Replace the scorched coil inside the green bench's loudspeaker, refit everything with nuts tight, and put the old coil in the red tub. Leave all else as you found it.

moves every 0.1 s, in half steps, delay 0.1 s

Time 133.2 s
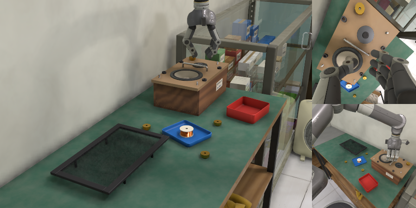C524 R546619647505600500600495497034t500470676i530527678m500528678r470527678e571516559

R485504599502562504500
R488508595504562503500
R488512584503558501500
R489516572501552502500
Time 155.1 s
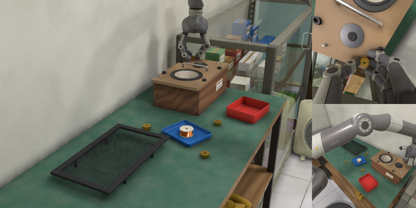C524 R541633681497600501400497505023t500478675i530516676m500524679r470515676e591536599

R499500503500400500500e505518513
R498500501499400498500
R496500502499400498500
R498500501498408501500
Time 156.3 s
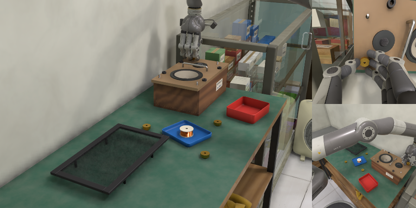C524 R541633682498600497449496414024t500477676i530516676m500525679r470515676e594542603

R502488499498560501500t500497500i500505500m500504500r500504500
R502496499500582500500t500496500i500505500m500505500r500505500
R501502497500594500500t500496500i500506501m500502500r500508501
R501500497500598500500t500496500i500506501m500500499r500508501
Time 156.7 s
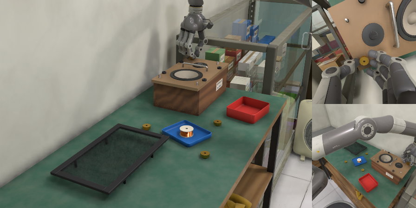C524 R541631682496600497414495450031t500474676i530520676m500529679r470519676e594539602

R502498499502598499500i500505501m500498499r500506501
R502498499502600499500i500504501r500504501
R498500496500600500500
R500502496500598500500
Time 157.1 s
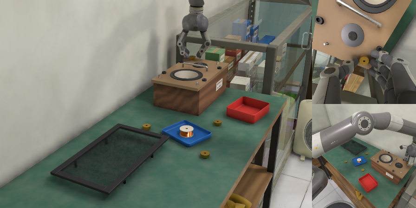C524 R541631681495600501403495523033t500471676i530526677m500527678r470526677e591535598

R499500498500598500500
R499498498500600500500
R499500498500600500500
R497500499500600500500e476514481
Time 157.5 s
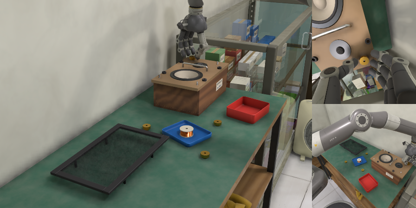C524 R541631681497600504445495584033t500471676i530527678m500527678r470526678e587534595

R497500499500602500500
R497500499502604499500
R498500501502604499500
R498500501500604500500
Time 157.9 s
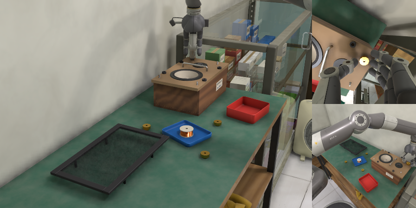C524 R541631681501600505520495598033t500471676i530527678m500527678r470526678e582538591

R498500501500604500500
R498500501500604500500
R498500501501604502500
R499502503500604500500
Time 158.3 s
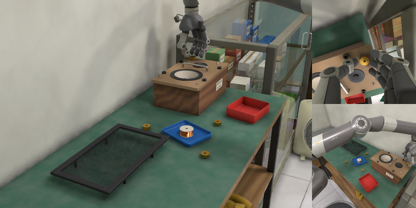C524 R540631681504600503584495554033t500471676i530527678m500527678r470526678e581545592

R499500503500602500500
R501502502500604500500
R500500500500604500500
R501500502500604500500
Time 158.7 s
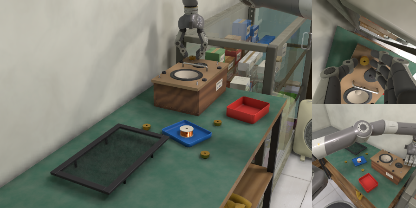C524 R540631681505600499597495478033t500471676i530527678m500527678r470526678e582551595

R502500504500602500500
R503502501500594500500
R500508500500570500500
R500514500500542500500
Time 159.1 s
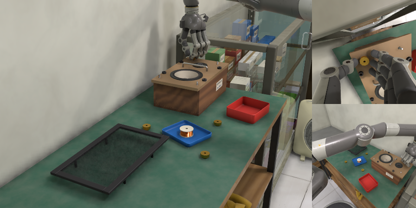C524 R540631682503600496558495419033t500471676i530527678m500527678r470526678e584554598

R501510502500518500500
hold
hold
hold
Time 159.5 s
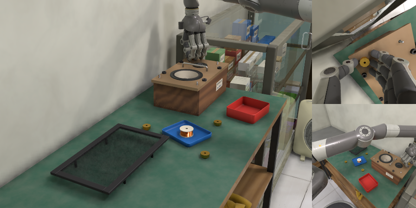C524 R540633682503600495547495412033t500471676i530527678m500527678r470526678e585556598

Rt500505500i500495500m500494500r500496500
Ri500491500m500490500
Ri500496500m500499500r500496500
Rt500505500i500496500m500501499r500496500
Rt500499500i500497500m500502499r500496500
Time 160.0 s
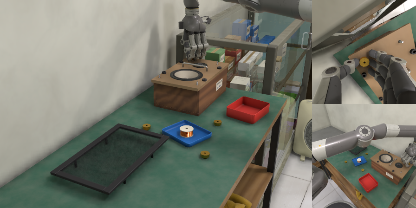C524 R540633682503600495547495412027t500475676i530521678m500525679r470523678e585556598

Rt500499500r500496500
R502500499t500502499i500501500m500496499r500501500
Rt500508498i500499499m500494499r500499499
Rt500512497i500497499m500493499r500497499
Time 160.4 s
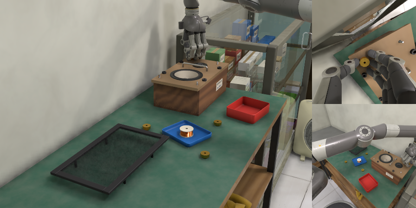C524 R540633682503600495547495412029t500475676i530518678m500527678r470519678e585556598

Rt500511497
R500500500500488500500m500492498
R499500498500448500500i500498500m500491498r500498500
R501498497500412500500t500510497e489494488
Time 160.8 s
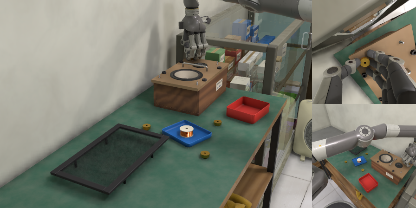C524 R540633682503600496550495414025t500478675i530516677m500526678r470517677e585556598

R500498496500398500500
R501500497500396500500
R501500497500394500500
R501498497500394500500
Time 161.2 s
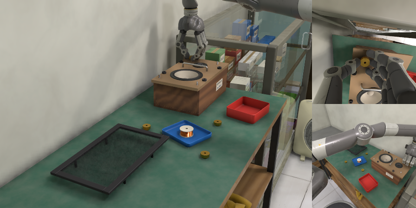C524 R540633682505600498595495468025t500478676i530515677m500526679r470516677e583554596

R504498498500396500500
R504498498500396500500
R504500498500396500500
R504498500500396500500
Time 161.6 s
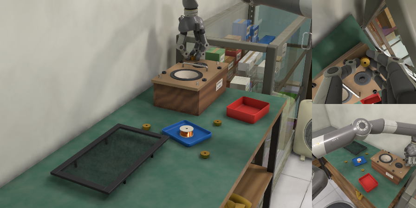C524 R540633681504600502589495546025t500478676i530515677m500526679r470516677e580547593

R503498501500396500500
R504500503500396500500e506474494
R504498503501396502500
R504498503500396500500
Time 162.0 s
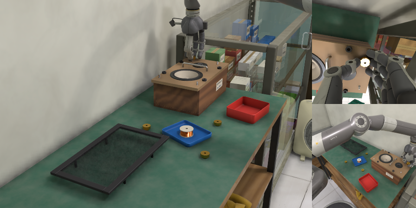C524 R540633681502600504530495595025t500478676i530515677m500526679r470516677e581541591

R502498504500396500500
R500498504500396500500
R500498504500398500500
R500498504500398500500
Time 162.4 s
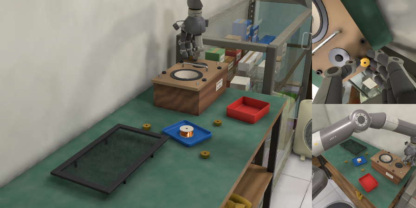C524 R541633681498600504453495588025t500478676i530515677m500526679r470516677e585536593

R500498504500400500500
R497498504498402501500
R497498504498402501500i500498500m500489497r500498500
R497500504499400503500
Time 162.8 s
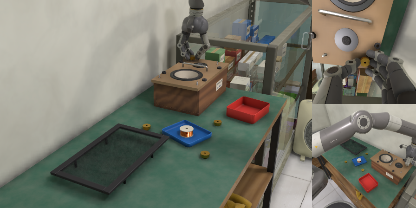C524 R541633681496600502405496531024t500478676i530515677m500526679r470516677e590535598

R496498502501402502500
R496498502500402500500
R496500500500402500500
R497498499498428501500e517520518
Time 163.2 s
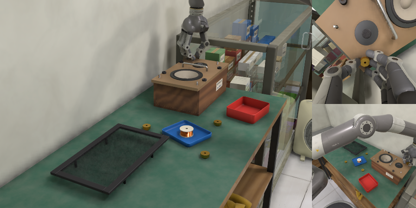C524 R541633682496600498410495457024t500478676i530513677m500526679r470514677e594538602

R497492499498468501500
R497486499
R499480498500500500500
R499484498
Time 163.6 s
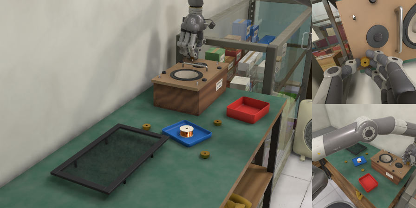C524 R541632682496600496429495430024t500479676i530513677m500526679r470514677e596540604

hold
Rt500510497m500487497
hold
hold
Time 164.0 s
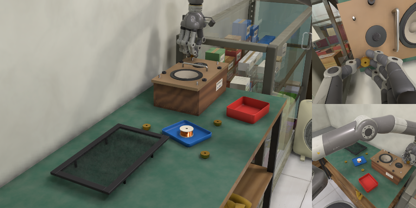C524 R541630682496600496429495430024t500479676i530513677m500527679r470514677e596539604

Ri500499499m500485495r500499499
R499490498500504500500
R495462487500514500500t500507498
R487438468500526500500
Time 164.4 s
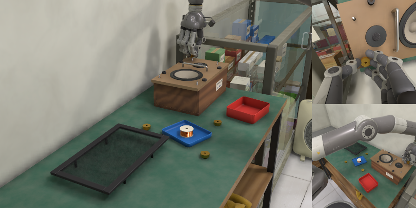C524 R541629682496600496428495431024t500480676i530512676m500527679r470513676e596538603

R477438440500536500500t500509497
R466456416500540500500
R458474405499540498500
R458486400499538498500
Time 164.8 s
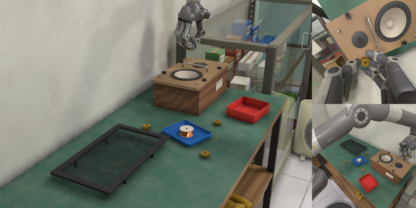C524 R536617670495600498413494451024t500479676i530512676m500527679r470513676e594521594

R458496400500536500500
R460502401500536500500
R460504401499534498500
R457506400499532498500
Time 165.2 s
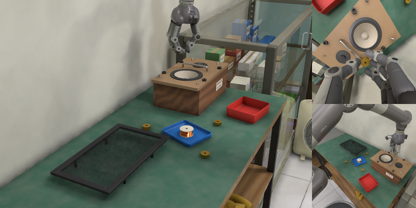C524 R527616648495600499403495478024t500479676i530512676m500527679r470513676e590508580

R457508400500532500500
R457508400498532501500
R458514402498534501500
R459522404499536498500
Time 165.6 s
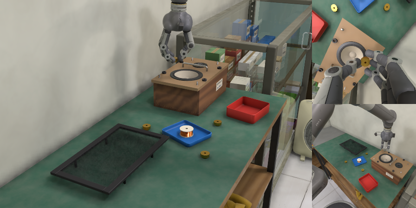C524 R517618626495600500400495502024t500479676i530512676m500527679r470513676e585503567

R460534405499538498500
R461544412500540500500
R466560421500542500500
R472572431500544500500
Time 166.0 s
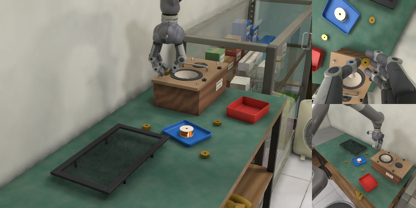C524 R508625605495600501405495531024t500479676i530512676m500527679r470513676e578503554

R476586443500542500500
R482594458501540502500e454554466
R488596473501538502500
R493592483501534502500
